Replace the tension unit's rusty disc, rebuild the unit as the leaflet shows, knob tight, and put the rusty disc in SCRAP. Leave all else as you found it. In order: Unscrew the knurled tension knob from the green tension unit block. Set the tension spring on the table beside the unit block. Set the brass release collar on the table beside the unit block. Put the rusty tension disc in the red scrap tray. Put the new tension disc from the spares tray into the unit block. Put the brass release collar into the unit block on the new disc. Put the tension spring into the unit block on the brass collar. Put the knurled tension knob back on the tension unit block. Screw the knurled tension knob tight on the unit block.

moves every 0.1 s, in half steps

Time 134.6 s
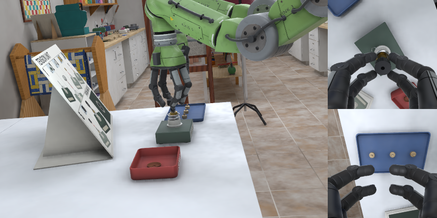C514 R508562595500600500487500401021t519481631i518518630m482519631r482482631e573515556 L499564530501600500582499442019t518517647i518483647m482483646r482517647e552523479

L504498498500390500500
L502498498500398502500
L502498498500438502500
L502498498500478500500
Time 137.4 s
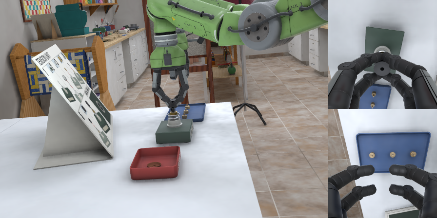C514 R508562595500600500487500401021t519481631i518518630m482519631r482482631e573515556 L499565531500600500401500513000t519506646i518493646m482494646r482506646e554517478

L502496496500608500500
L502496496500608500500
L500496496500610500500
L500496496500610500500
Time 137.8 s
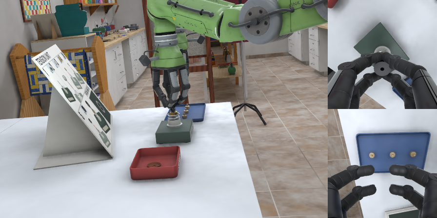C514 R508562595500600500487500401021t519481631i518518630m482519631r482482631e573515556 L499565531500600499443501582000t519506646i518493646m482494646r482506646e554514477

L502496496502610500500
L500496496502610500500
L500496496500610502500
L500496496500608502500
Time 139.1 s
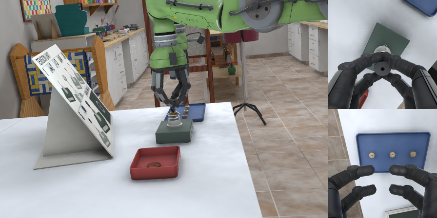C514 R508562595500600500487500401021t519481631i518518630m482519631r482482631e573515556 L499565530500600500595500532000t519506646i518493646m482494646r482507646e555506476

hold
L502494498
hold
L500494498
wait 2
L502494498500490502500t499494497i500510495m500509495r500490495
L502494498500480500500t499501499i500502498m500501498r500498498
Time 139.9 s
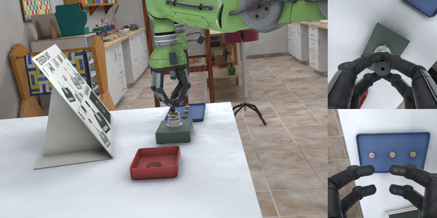C514 R508562595500600500487500401021t519481631i518518630m482519631r482482631e573515556 L499565530500600500594500535000t519506646i518493646m482494646r482507646e555507476

L500494498500480500500t499508500i500493500m500492500r500507500
L502494496500476500500t499510501i500490501m500490501r500510501
L504494498500448500500t500509501i500489502m500489502r500510501
L504500498500418500500t500505501i500494501m500494501r500508500
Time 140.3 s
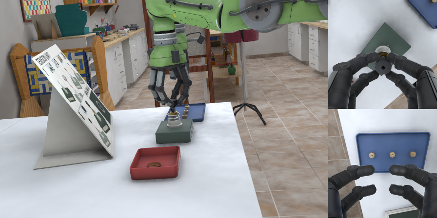C514 R508562595500600500487500401021t519481631i518518630m482519631r482482631e573515556 L499564530500600500581500558015t518516646i518485646m482485646r482515647e555507477

L502502498500402500500t500501500i500498500m500498500r500502500
L502500496500396500500
L502498496500392500500
L504498498500390500500r500499500
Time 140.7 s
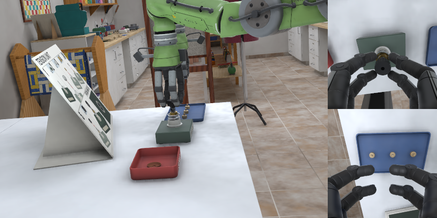C514 R508562595500600500487500401021t519481631i518518630m482519631r482482631e573515556 L499564530500600500517500599019t518517646i518483647m482483646r482518647e555511477

L502500498500390500500
L502500498500390500500
L504498498500390500500
L502498498500392500500
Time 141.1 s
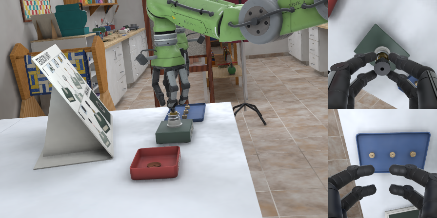C514 R508562595500600500487500401021t519481631i518518630m482519631r482482631e573515556 L499564530500600500438500578019t518517646i518483647m482483646r482517647e554514477

L502498498500392500500
L502498496500390500500
L502498498500390500500
L502498498500390500500
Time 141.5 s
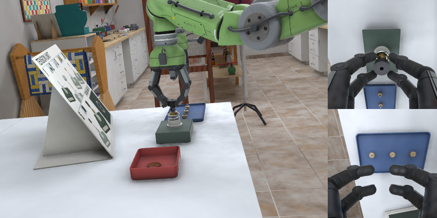C514 R508562595500600500487500401021t519481631i518518630m482519631r482482631e573515556 L499564530500600500400500507019t518517646i518483647m482483646r482517647e554517478

L504500498500392500500
L502500498500392500500
L502498498500392500500
L502498496500390500500
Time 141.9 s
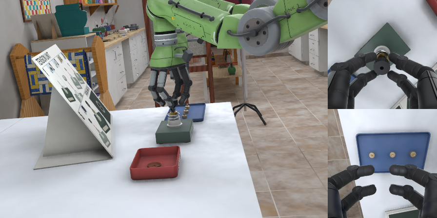C514 R508562595500600500487500401021t519481631i518518630m482519631r482482631e573515556 L499564530500600500428499431019t518517646i518483647m482483646r482517647e553520478

L502498498500390500500
L502498498500390500500
L502498498500390500500
L502498496500392500500
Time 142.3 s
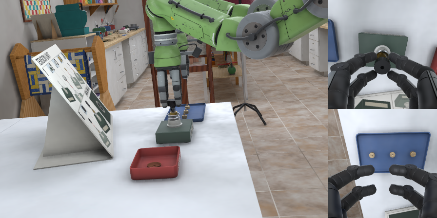C514 R508562595500600500487500401021t519481631i518518630m482519631r482482631e573515556 L499564530500600499503499400019t518517646i518483647m482483646r482517647e553522479

L502498496502392500500
L504498498502392500500
L502498498500390500500
L502498498500390500500
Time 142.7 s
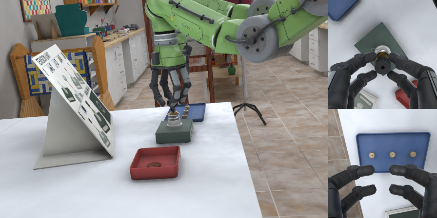C514 R508562595500600500487500401021t519481631i518518630m482519631r482482631e573515556 L499564530500600500576500435019t518517646i518483647m482483646r482517647e552524479

L504498498500390500500
L502498496500400500500
L502498496500438500500
L502498498500478500500
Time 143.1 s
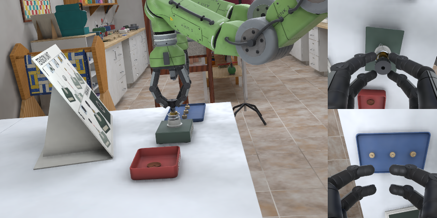C514 R508562595500600500487500401021t519481631i518518630m482519631r482482631e573515556 L499564530500600500600500498019t518517646i518483647m482483646r482517647e552525479

hold
hold
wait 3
L504500496
hold
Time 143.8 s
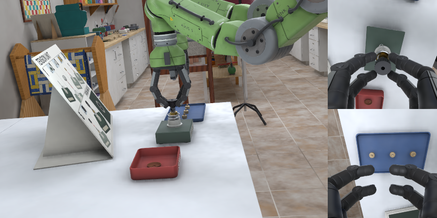C514 R508562595500600500487500401021t519481631i518518630m482519631r482482631e573515556 L499564530501600500600499499019t518517646i518483647m482483646r482517647e552525479

hold
hold
L502498498500504500500t500495500i500505500m500504500r500495500
L502498498500508500500
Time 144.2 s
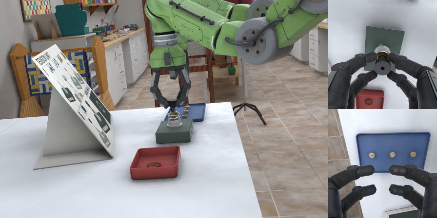C514 R508562595500600500487500401021t519481631i518518630m482519631r482482631e573515556 L499564530501600500600499497014t518514646i518485647m482485646r482515647e552525479

L502498498500510502500t500495500i500505500m500504500r500495500
L502500496500510500500t500495500i500505500m500504500r500495500
L502500496502516500500t500495500i500505500m500504500r500495500
L502498498502528500500t500501500i500505500m500504500r500495500
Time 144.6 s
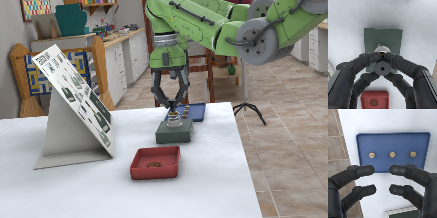C514 R508562595500600500487500401021t519481631i518518630m482519631r482482631e573515556 L499565530500600500599500486003t519509647i518490647m482489646r482509647e552525479

L502498496500550500500i500506500m500504500r500495500
L502498496500574500500t500502500i500500499m500504500r500499500
L502498496500594500500i500500499m500505500
L502498496500604500500t500498499i500506498m500502499r500495498
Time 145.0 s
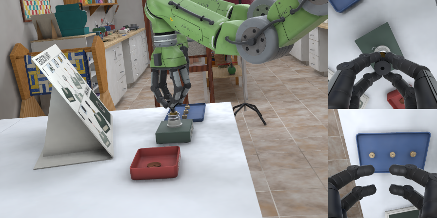C514 R508562595500600500487500401021t519481631i518518630m482519631r482482631e573515556 L499565530501600500573499432006t519512647i518489647m482493647r482509647e552524479

L502498498500608500500t500494498i500512496m500506497r500489496
L504498498500608500500t500491496i500517493m500510494r500485493
L504498496500610500500i500516493m500512494r500486493
L502498496502610500500
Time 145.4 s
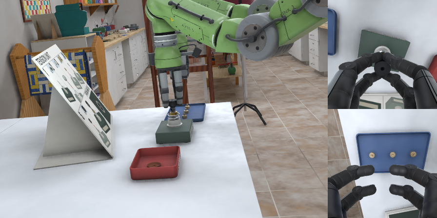C514 R508562595500600500487500401021t519481631i518518630m482519631r482482631e573515556 L499565531501600500499500400000t519507645i518493647m482494646r482506646e553523479

L502496496502610500500m500511495
L502496494500608502500
L502496496500608502500
L502496496500610500500
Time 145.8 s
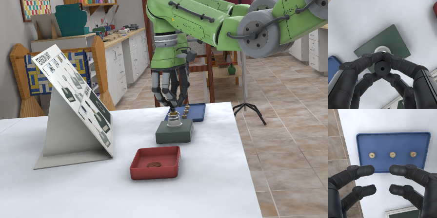C514 R508562595500600500487500401021t519481631i518518630m482519631r482482631e573515556 L499565531500600500425500433000t519507645i518493647m482494646r482505646e553521478

L502496494500610500500
L502496494500608500500
L500496496500608502500
L500496496500610502500
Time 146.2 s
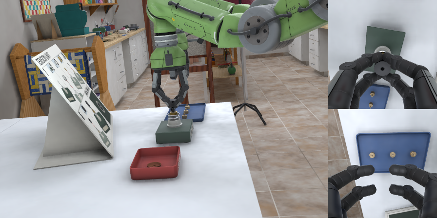C514 R508562595500600500487500401021t519481631i518518630m482519631r482482631e573515556 L500565531500600500401500510000t519507645i518494647m482494646r482505646e554519478

L500496494500610500500
L500496496500610500500
L500496496502610500500
L500496496502610502500
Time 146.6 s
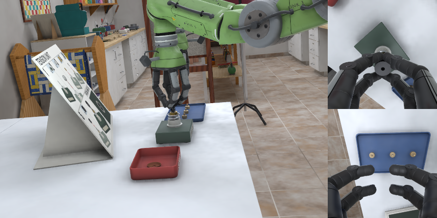C514 R508562595500600500487500401021t519481631i518518630m482519631r482482631e573515556 L500565530501600500433501574000t519507645i518494647m482494646r482506646e554516477

L500496496500608502500
L500496496500610502500
L500496498500610500500
L500496498500610500500
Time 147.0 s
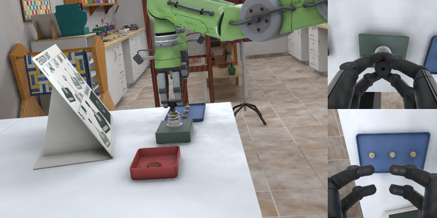C514 R508562595500600500487500401021t519481631i518518630m482519631r482482631e573515556 L499565530500600499520500598000t519507645i518494646m482494646r482506646e555513477

L500496498502610500500
L500496498502610500500
L502496498500608500500
L502496498500600500500
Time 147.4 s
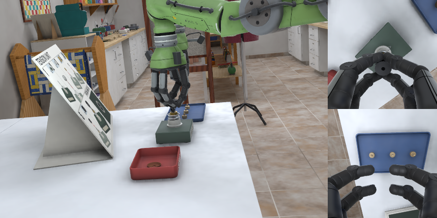C514 R508562595500600500487500401021t519481631i518518630m482519631r482482631e573515556 L499565530500600500585500552000t519507645i518494646m482494646r482506646e555509477

Re498502502 L502496498502564500500e500478500
hold
Lt499496499i500511495m500509496r500489495
L504496498500500500500t499497499i500509496m500507497r500491496
hold
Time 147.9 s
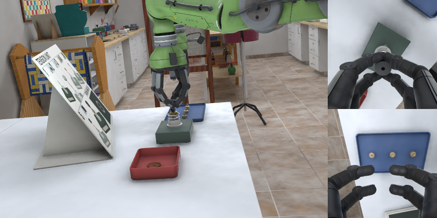C514 R508562595500600500487500401021t519481631i518518630m482519631r482482631e573515556 L499565530500600500594500535000t519508645i518494647m482494646r482506646e555507476

L502496498500498500500t500498499i500507497m500505498r500493497
L502496498500490500500t500499500i500503499m500502499r500497499
L502496498500482500500t500501500i500499500m500499500r500501500
L502496498500480502500t500501500
